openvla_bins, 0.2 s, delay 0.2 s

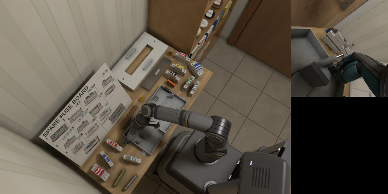R -81 208 1277, -27 34 90, -55 71 -44, 7, tips 13 31 104, 19 51 105, 5 51 105. Base. Camera 1290, 3 -37 -93

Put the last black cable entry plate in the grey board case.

128 128 128 128 128 128 41 128 126 128 128 130 128 128 130 128 128 128 128
